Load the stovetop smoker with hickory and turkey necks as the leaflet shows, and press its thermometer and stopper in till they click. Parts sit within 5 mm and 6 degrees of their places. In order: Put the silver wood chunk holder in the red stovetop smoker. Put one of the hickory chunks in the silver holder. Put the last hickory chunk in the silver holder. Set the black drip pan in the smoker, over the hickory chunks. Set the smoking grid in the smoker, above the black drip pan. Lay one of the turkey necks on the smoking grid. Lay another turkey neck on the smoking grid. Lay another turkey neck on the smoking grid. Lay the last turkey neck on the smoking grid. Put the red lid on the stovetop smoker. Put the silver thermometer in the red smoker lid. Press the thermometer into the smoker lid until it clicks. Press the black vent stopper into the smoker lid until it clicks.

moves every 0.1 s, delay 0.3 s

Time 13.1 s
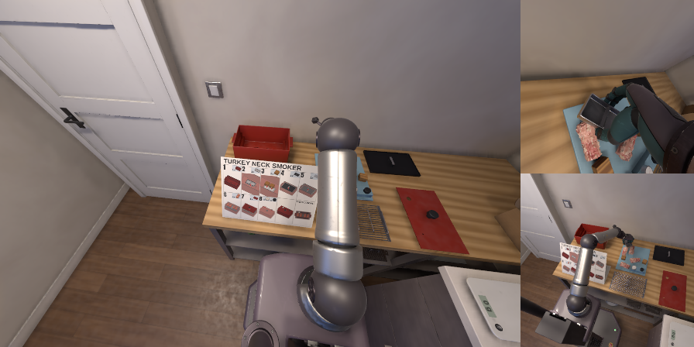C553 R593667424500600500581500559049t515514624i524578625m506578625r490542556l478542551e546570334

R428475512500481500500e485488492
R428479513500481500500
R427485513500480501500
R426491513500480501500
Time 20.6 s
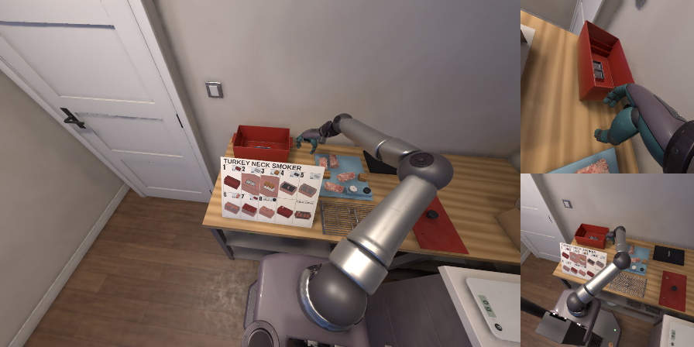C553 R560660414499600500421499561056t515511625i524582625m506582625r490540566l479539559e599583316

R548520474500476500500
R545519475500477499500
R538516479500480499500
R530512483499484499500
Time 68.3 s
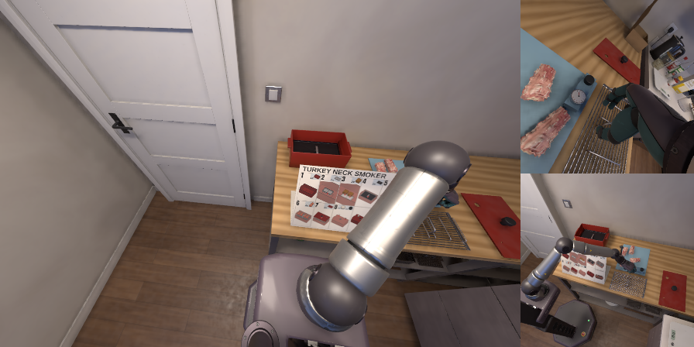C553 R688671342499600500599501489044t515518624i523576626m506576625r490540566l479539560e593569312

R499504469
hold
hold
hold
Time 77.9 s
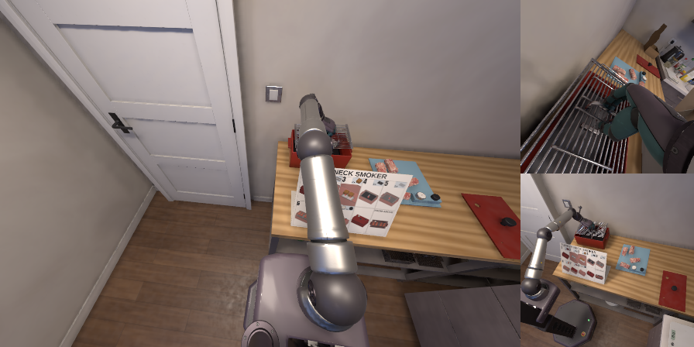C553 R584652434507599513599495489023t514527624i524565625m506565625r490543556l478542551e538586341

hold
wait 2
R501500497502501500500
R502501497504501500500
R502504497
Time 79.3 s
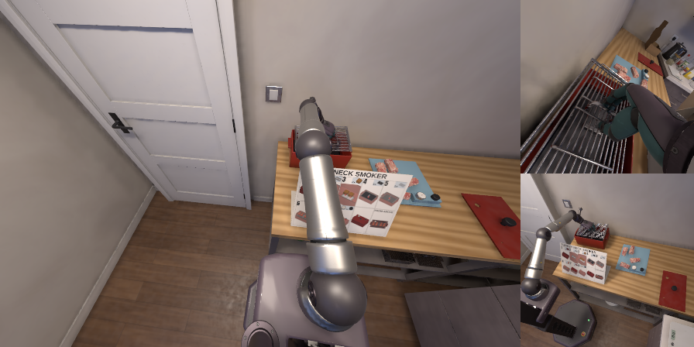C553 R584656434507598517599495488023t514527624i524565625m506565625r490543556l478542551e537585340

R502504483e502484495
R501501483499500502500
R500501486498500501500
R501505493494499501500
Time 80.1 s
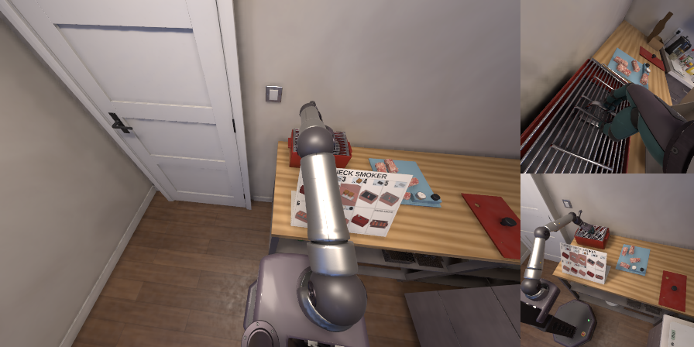C553 R582660429502599514599500488023t514527624i524565625m506565625r490543556l478542551e537581339

hold
hold
hold
hold
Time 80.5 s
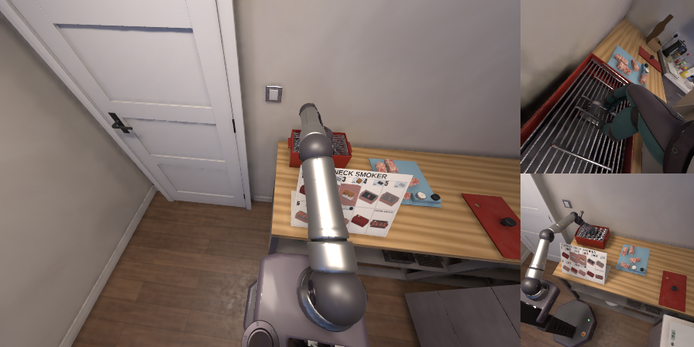C553 R583664430501600506599500488023t514527624i524565625m506565625r490543556l478542551e540589342

hold
R501503500499500500500
R501509502497500501500
R501517501
R501521500
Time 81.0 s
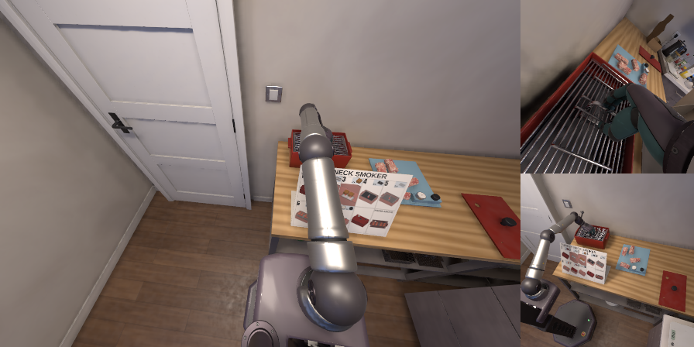C553 R583665430501600505599500488023t514527624i524565625m506565625r490543556l478542551e540591342

R500520499
R500516498
R500509498
hold
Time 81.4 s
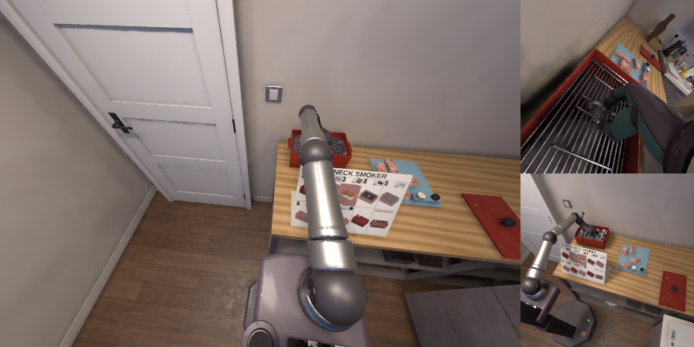C553 R583669430500600502599500488023t514527624i524565625m506565625r490543556l478542551e542597344

hold
R500500499
hold
hold
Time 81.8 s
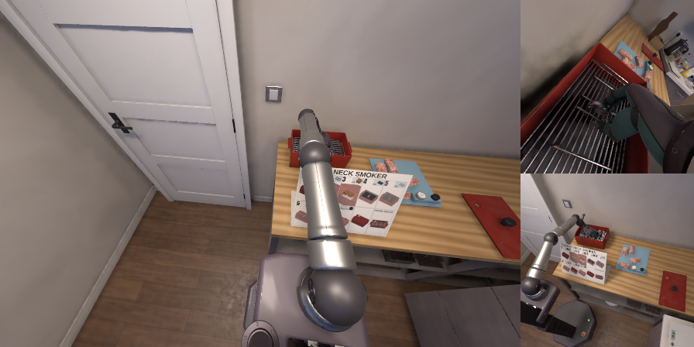C553 R583673431500600502599500488023t514527624i524565625m506565625r490543556l478542551e542600344

hold
R501498498
hold
hold
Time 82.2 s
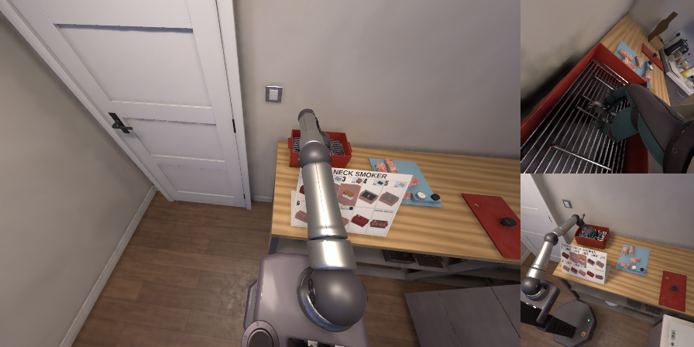C553 R583673431500600502599500488023t514527624i524565625m506565625r490543556l478542551e542600345

hold
hold
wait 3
Rt504533487m500485495
R500499498t502516496i499492498m500493498
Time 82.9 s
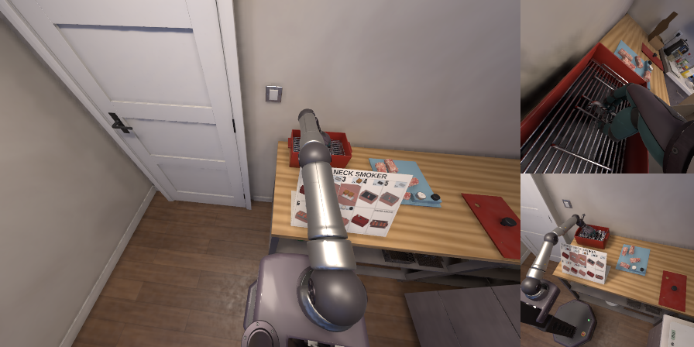C553 R583673431500600502599500488023t514527624i524565625m507565625r490543556l478542551e542600344

Rt500499500i500501500m499500500
Rt500498500i500502500m499502500
Rt500496500i500504500m500504500
Rt500494500i500508500m500508500r500499502l500499502
Rt501494500m501509500r500499504l500499503
Rt501497500i500504500m500506500r500497505l501497504
Rt501500500m500502500r500499506l501499505
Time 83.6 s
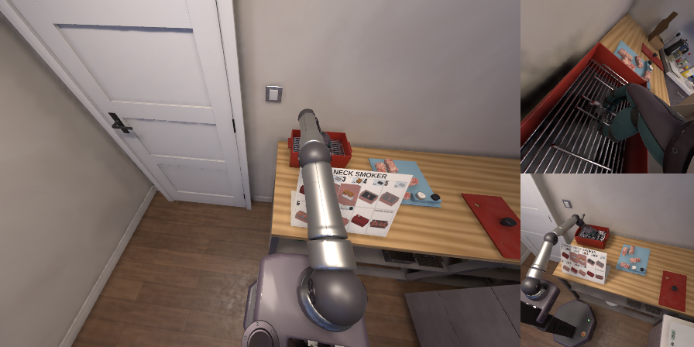C553 R583673431500600502599500488030t514523624i524568625m506568625r490543556l478542551e542599344

R502494498r500500504
R502485498500498500500t500499500i500501500m500501500r500501504l500500503
R506475497500494500500t500487500i500513500m500513500r500500502
R510469494500488500500t500475500i500525500m500525500l500500502
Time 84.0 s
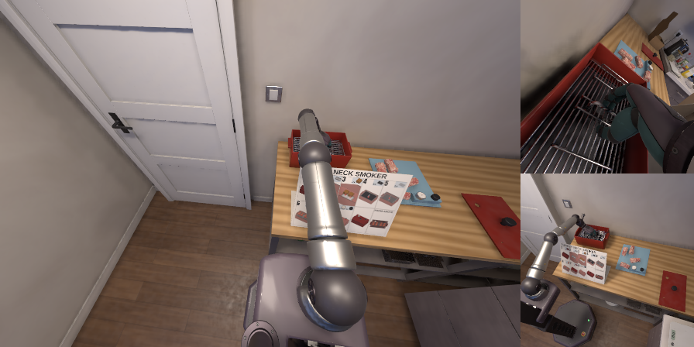C553 R583673431500600502599500488040t515519624i524574625m506575625r490541562l479539556e542599344

R514468491500483500500t500471499i500526500m500528500r500499501
R517471488500479500500
R519476487499477500500i500509498r500499501
R520481487499475500500r500500501
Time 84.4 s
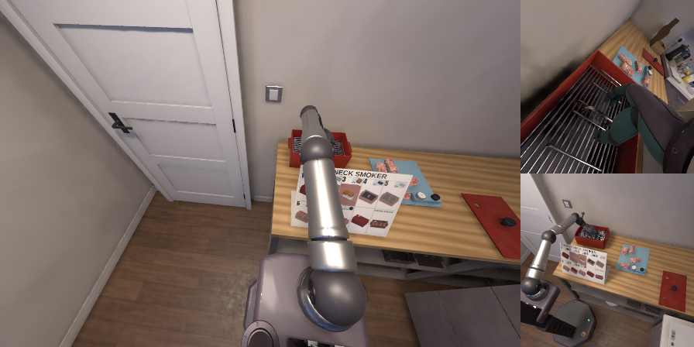C553 R584666430500600502600500495074t515503625i524591626m506592626r490541565l478539559e542593343

R520485487499475500500
R520488487500474500500i500503499
R520491487500475500500
R520492487500474500500
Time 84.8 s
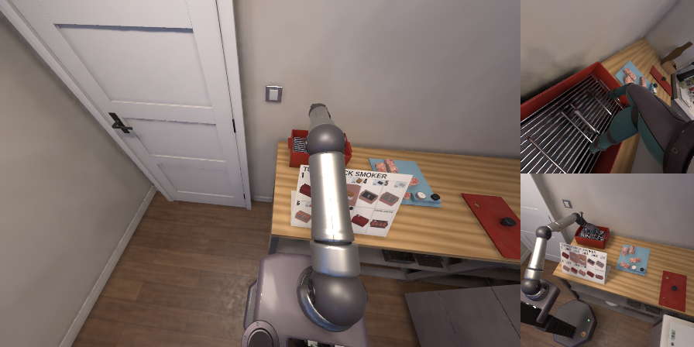C553 R590659427499600501598501519096t515489623i524602626m506605625r490540566l478539559e542578338

R520493488500474500500
R520494487500474500500
R520495487500475500500
R520496487500475500500
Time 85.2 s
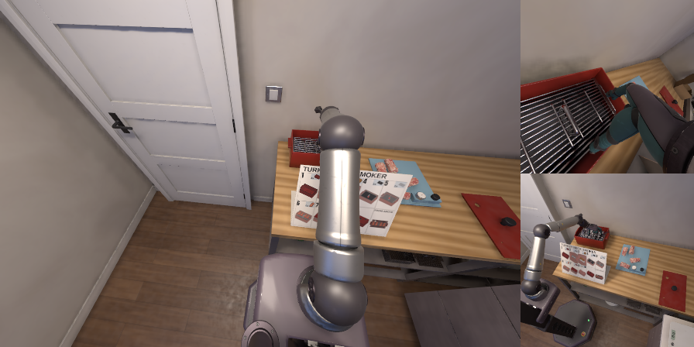C553 R596657423499600500590501544096t515488623i524603625m506605625r490540566l478539559e547568332

R520497488500475500500
R520498488501474500500
R520498487501474500500
R520498487501474500500
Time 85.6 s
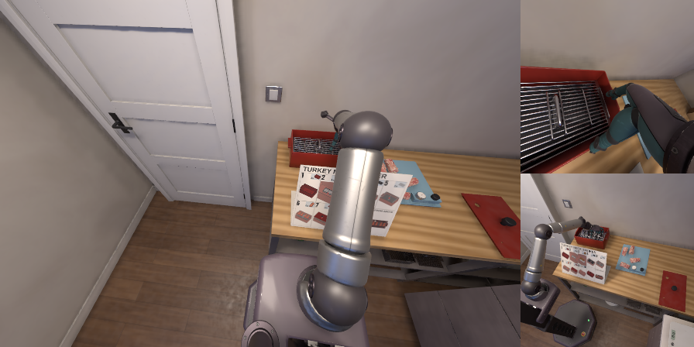C553 R602656420499600500574501567096t515488623i524603625m506605625r490540566l478539559e556561327

R520498487500474500500
R520498488500474500500
R520499488500475499500
R520499489501476499500
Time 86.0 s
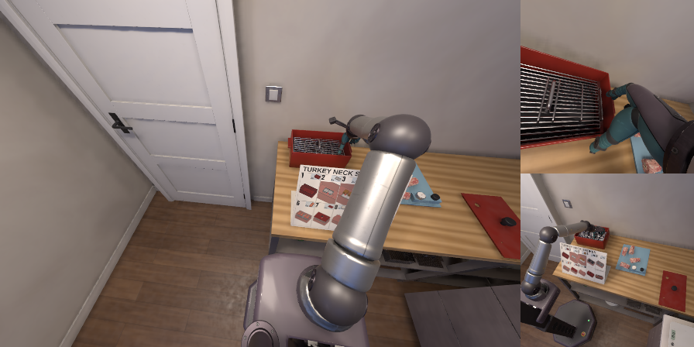C553 R608656416499600500554501584096t515488623i524603625m506605625r490540566l478539559e569559320

R517499490501479500500
R514499491501483500500
R509499493501488500500
R505499496
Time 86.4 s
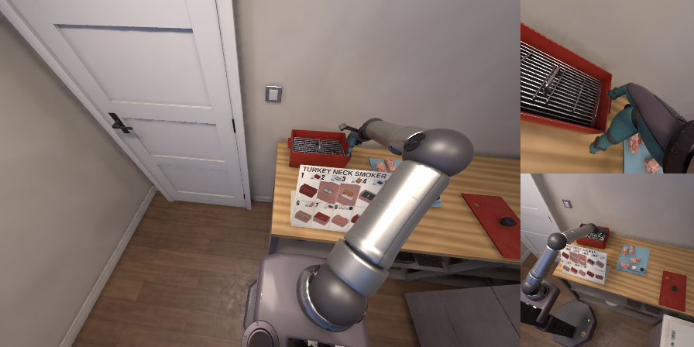C553 R613656413500600499530501595096t515488623i524603625m506605625r490540566l478539559e585561312

hold
hold
hold
hold
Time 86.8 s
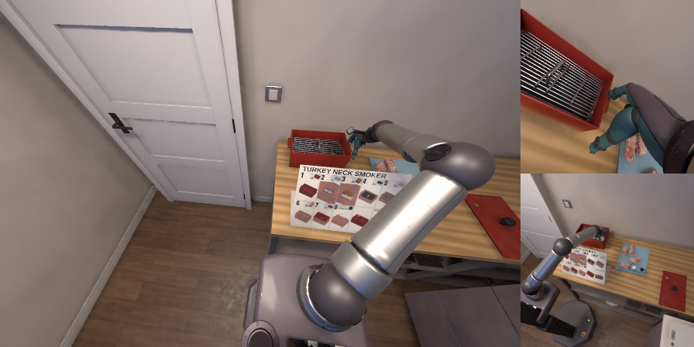C553 R616656411500600500518500598096t515488623i524603625m506605625r490540566l478539559e594565307

hold
hold
R498499499
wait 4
B500496500
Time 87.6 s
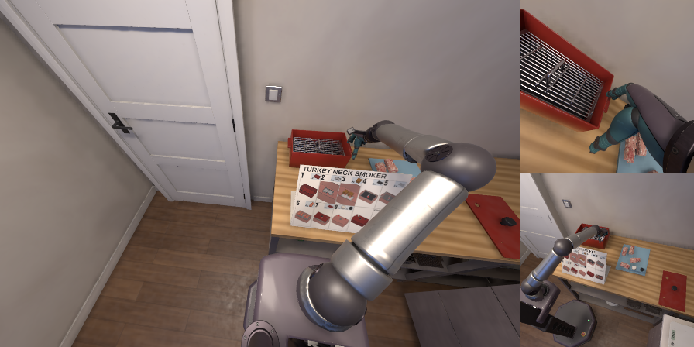C553 R616656411500600500517500599096t515488623i524603625m506605625r490540566l478539559e595565306

B500486500
B500472500
B500459501
B499448501
B499440501
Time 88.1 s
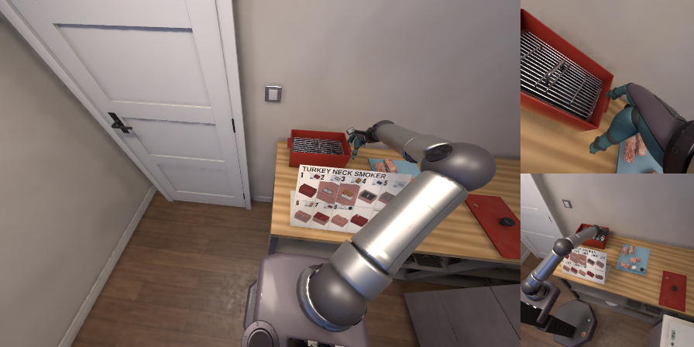C553 R617655411500600500517500599096t515488623i524603625m506605625r490540566l478539559e596565306

B499435501
B500435501
B500439500
B500445500
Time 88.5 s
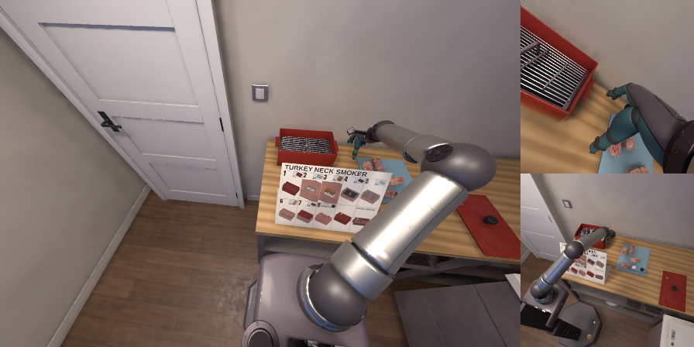C553 R617656411500600500517500598096t515488623i524603625m506605625r490540566l478539559e595565306

R497499499 B500454501
B500465501
B499479500
hold
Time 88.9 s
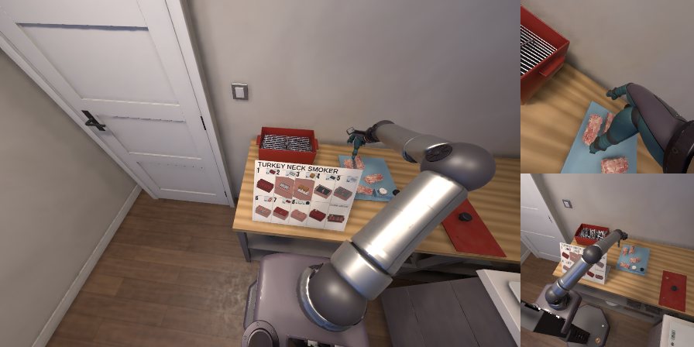C553 R616656411500600500517500599096t515488623i524603625m506605625r490540566l478539559e594565306

hold
hold
hold
hold
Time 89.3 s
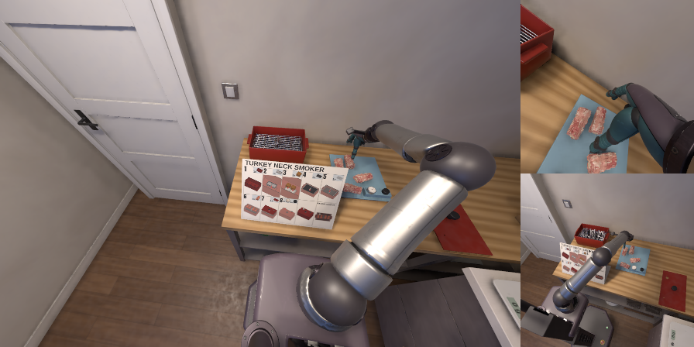C553 R615656412500600500517500599096t515488623i524603625m506605625r490540566l478539559e593565307

hold
hold
hold
R499509499
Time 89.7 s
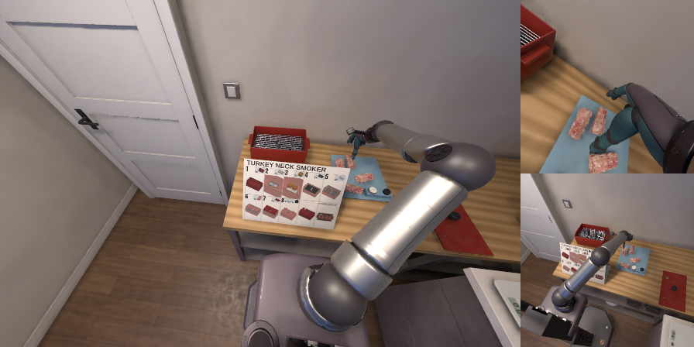C553 R616656411500600500517500599096t515488623i524603625m506605625r490540566l478539559e595565306

R499520500
R499535500
R500544501
R500544500
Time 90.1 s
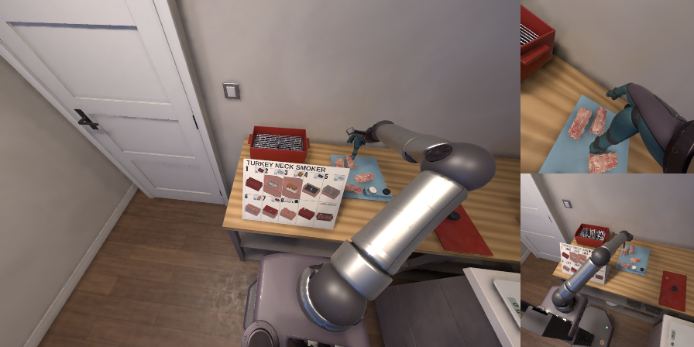C553 R616656411500600500517500599096t515488623i524603625m506605625r490540566l478539559e595565306

R499537500
R499524500
hold
hold
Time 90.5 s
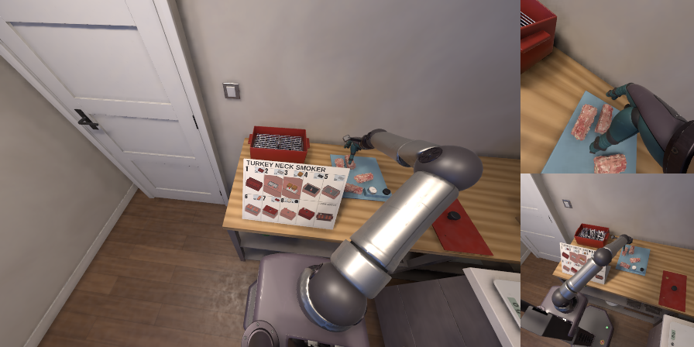C553 R616668412500600500517500599096t515488623i524603625m506605625r490540566l478539559e597571310

hold
hold
R494503500
R490507500
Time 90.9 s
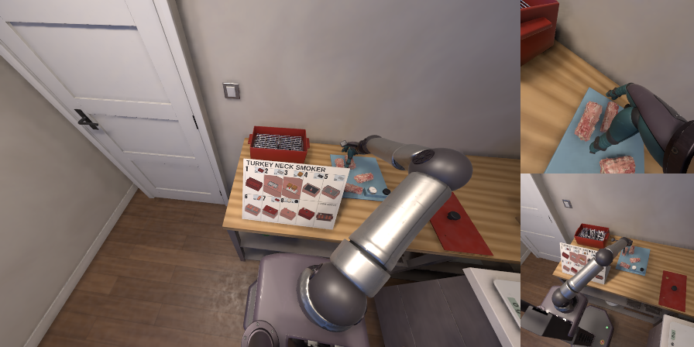C553 R616674412500600500517500599096t515488623i524603625m506605625r490540566l478539559e597574312

R489513500
R493517500
R496523499
R499527499
R499528499
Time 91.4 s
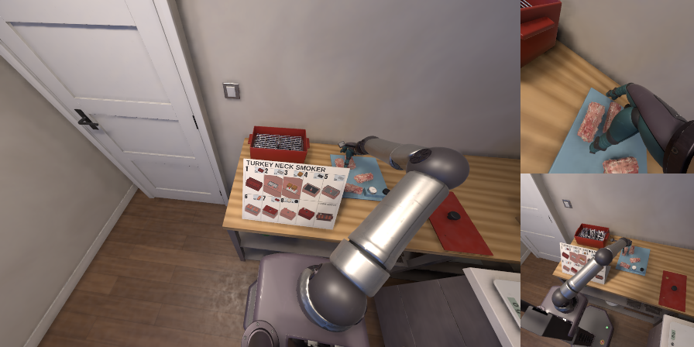C553 R614676412500600500517500598096t515488623i524603625m506605625r490540566l478539559e596574313

R500524499
R499517499
hold
hold
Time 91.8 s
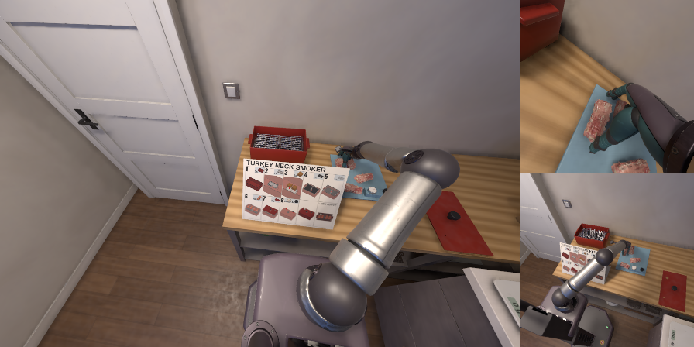C553 R613683412500600500517500599096t515488623i524603625m506605625r490540566l478539559e597578315

Rt500510501i500495500m500494500
Rt500516501i500489500m500488500
Rm500488500
Rt500502500i500504499m500499500
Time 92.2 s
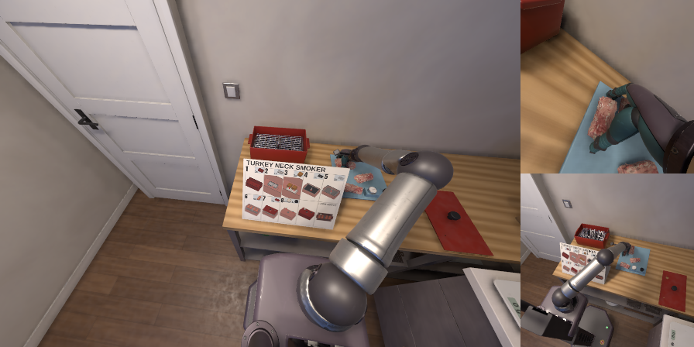C553 R613688412500600500517500599096t515488623i524603625m506605625r490540566l478539559e597581316

Rt500505501m500499500r500500499
Rt500508501i499501501m500496500r500500497l501500498
Rt500512502i499496501m500493501
Rr500500497l501500497
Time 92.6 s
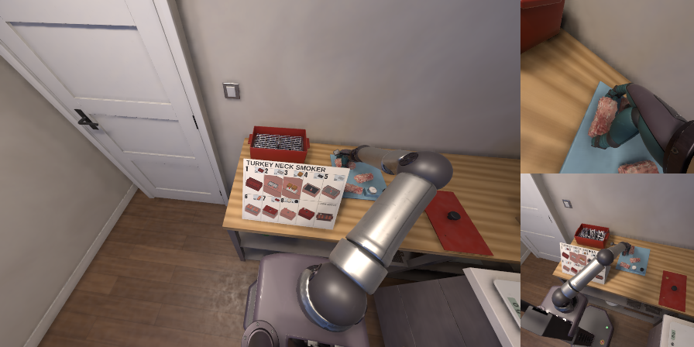C553 R613688412500600500517500599086t515497624i524598625m506599625r490540566l478539559e597581316

Rt499512501i500496501m500490501r500500497
Rm500490500r500500497l501500498
Rr500500497l500500498
Rr500500497l500500498
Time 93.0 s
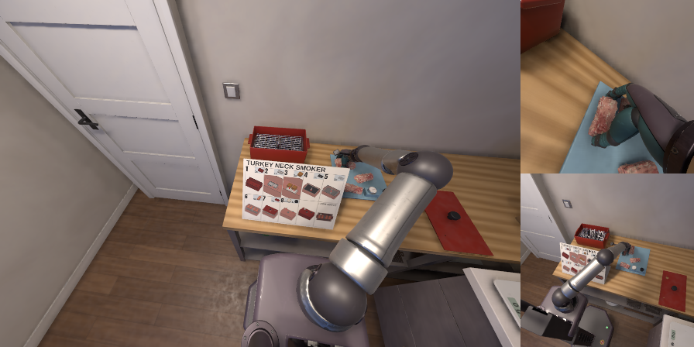C553 R613688412500600500517500599086t516499625i523599626m506600625r490540563l479540557e597581317

hold
R499497499i500498500r500501497l500501498
R498489499
R494477500
R482465504t500511501r500501499l500501498
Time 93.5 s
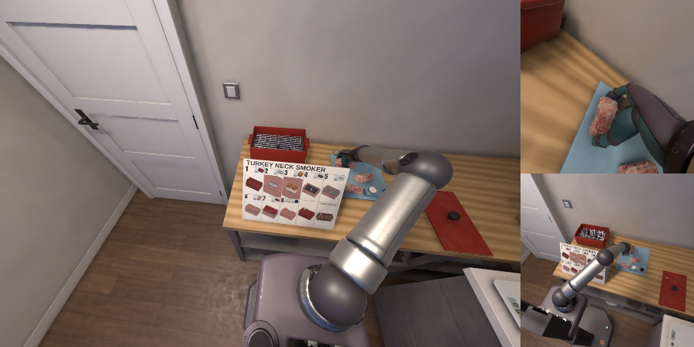C553 R613688412500600500517500599085t515499625i523598627m506599625r490540559l479540554e597581316

R467456508
R454455512500499500500
R446455514r499501499
R442458515
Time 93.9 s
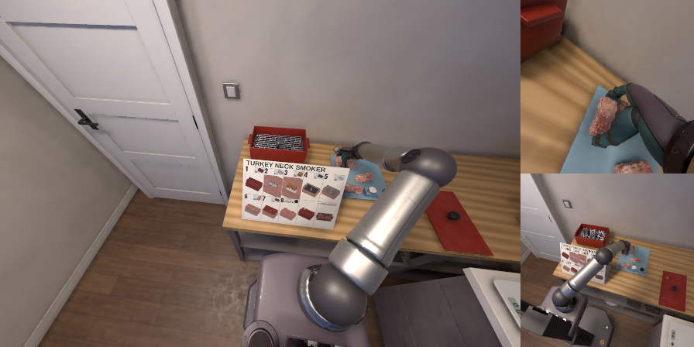C553 R611681413500600500517500598085t515499625i523598626m506599625r490541557l478541552e595577316

R440458516500499500500
R439459515
R438460515
R437463516500499500500e459482505
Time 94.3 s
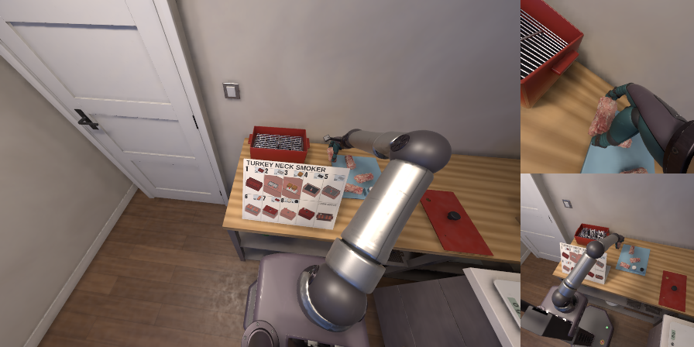C553 R595668417500600500516500599085t515499625i523598626m506599625r490542556l478541551e584567318

R436467516
R434476517
R432485518500499500500
R429494519
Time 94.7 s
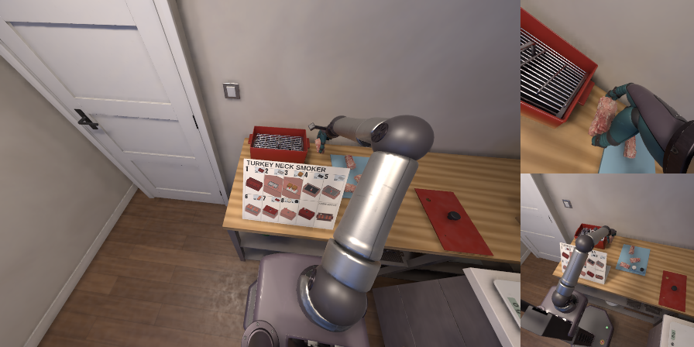C553 R577657423500600500516500599085t515499625i523598626m506599625r490542556l478541551e571559319

R429499519
R429501518500499500500
R429501518
R429501518
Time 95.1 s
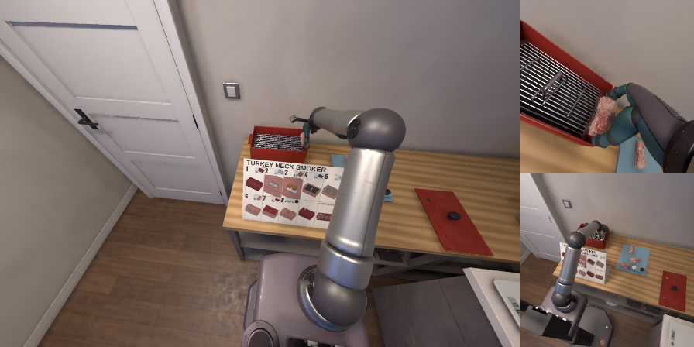C553 R556652429500600500515500599085t515499625i523598626m506599625r490542556l478541551e558557323

R429502518501499500500
R429502518
R429502518501499500500
R431501518
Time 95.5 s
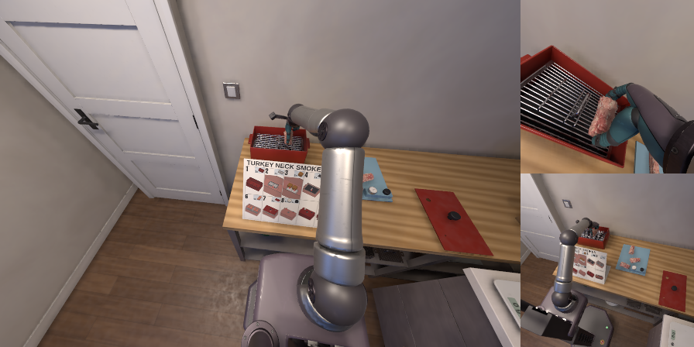C553 R535653435500600499514501599085t515499625i523598626m506599625r490542556l478541551e545560327

R436501516
R446501513500499500500
R458501510
R474500506
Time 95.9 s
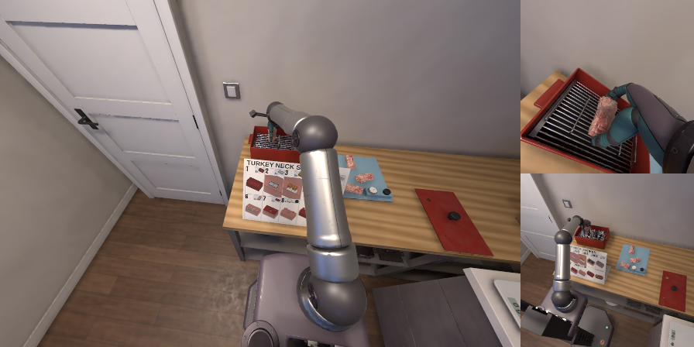C553 R513654441500600500513500599085t515499625i523598626m506599625r490542556l478541551e532567332

hold
hold
hold
hold
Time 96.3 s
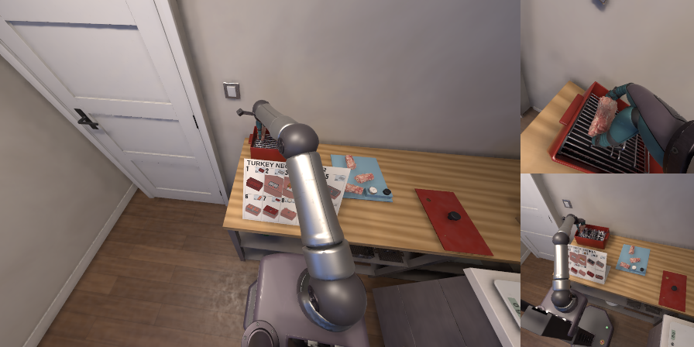C553 R501654444500600500512500599085t515499625i523598626m506599625r490542556l478541551e524575334

hold
hold
hold
R502498498
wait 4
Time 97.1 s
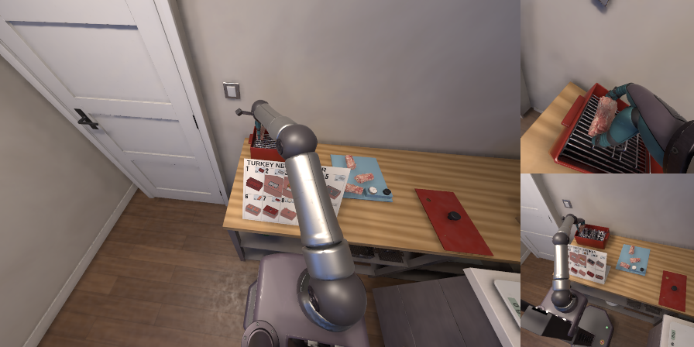C553 R500654444500600500512500599085t515499625i523598626m506599625r490542556l478541551e523576335

R502508498
R502518497e503508505
R502529497e502513507
R501534498e500517508
R501533498e498518507
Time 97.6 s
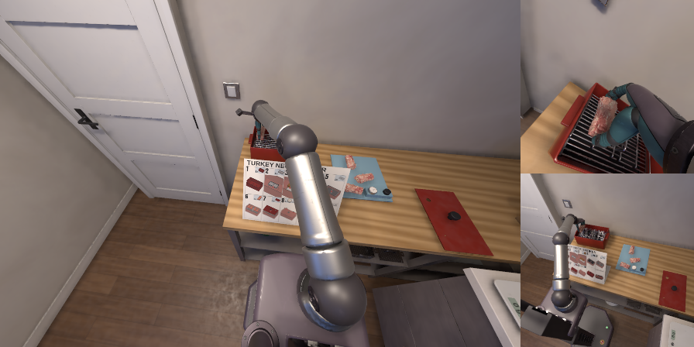C553 R500655444500600500512500599085t515499625i523598626m506599625r490542556l478541551e523576335

R501530498e497517506
R501521498e497513505
R501515498e498510504
R501508499e499507502
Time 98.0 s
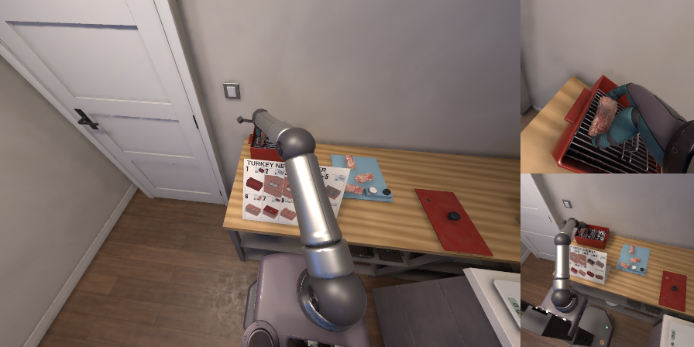C553 R500665444500600500512500599085t515499625i523598626m506599625r490542556l478541551e523580337

Re499505501
hold
hold
hold
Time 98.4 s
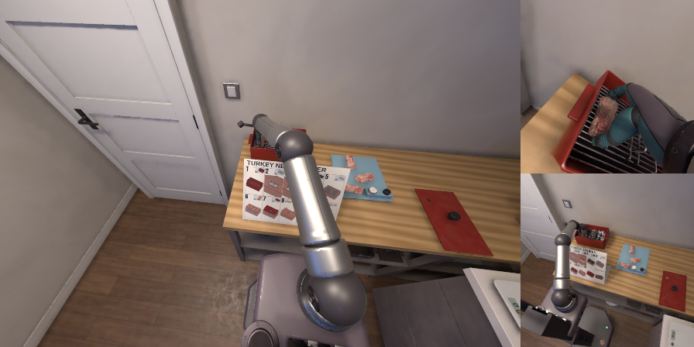C553 R500671444500600500512500599085t515499625i523598626m506599625r490542556l478541551e523583338

Rt500508501m500494501r500501500
Rt500503500i500499500m500498500
Rt500499500i500501500m500501500r500499500
Rt500497500i500503500m500503500r500499500
Rt500495500i500505499m500505500
Rt500491499i500505499m500506500r500499504l500500503
Rt500493499i500503499m500503500l500499503
R501499498r500499507l501498506
R501497498l500499503
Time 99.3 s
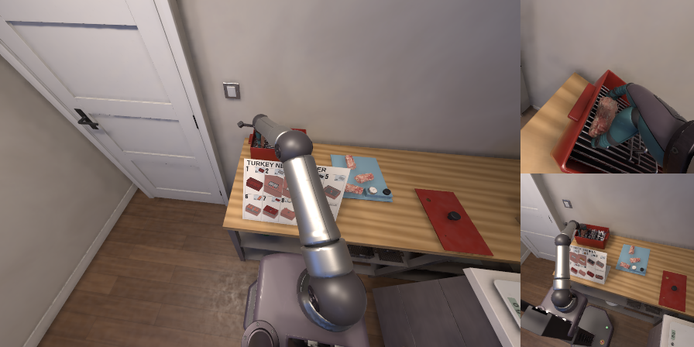C553 R500671444500600500512500599092t515495625i524601626m506602625r490542556l478541551e523583338

R503488498r500500504l500500503
R508478497r500500502l500500502
R523469495r500500502
R540466491
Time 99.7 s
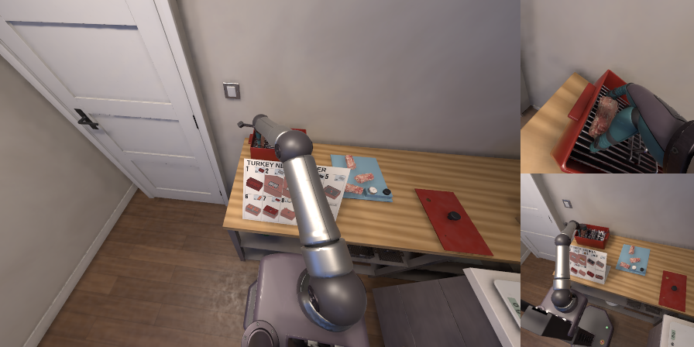C553 R500671444500600500512500599096t515489623i523602625m506606625r490540563l478540556e523583338

R556469489l501500501
R565475486500499501500
R571482486
R573487485l500499501
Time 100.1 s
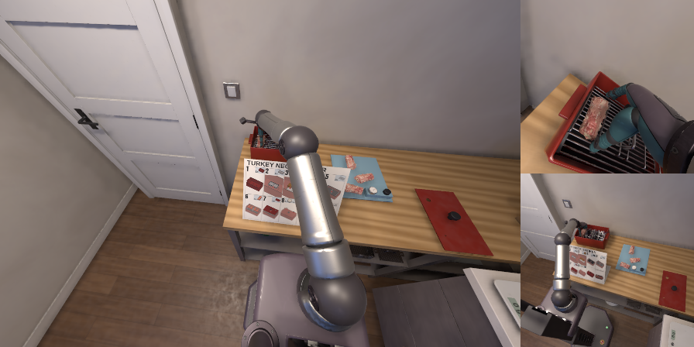C553 R505664443500600500512500599096t515489623i523602625m506606625r490540565l478540558e526577336

R574491485
R574493484
R575494484
R575495484
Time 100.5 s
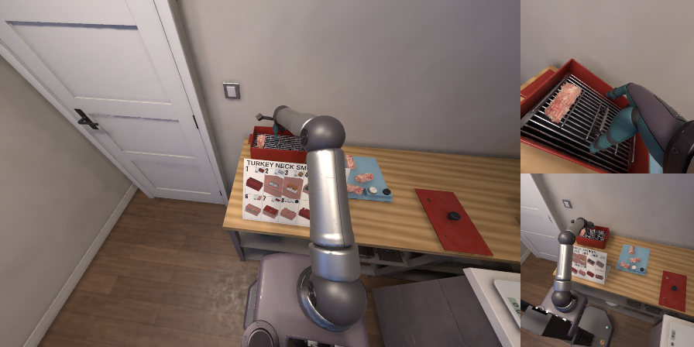C553 R525657439500600500512500599096t515489623i523602625m506606625r490540566l479539559e539567332

R575496485
R574497485500499500500
R573502485
R573508485
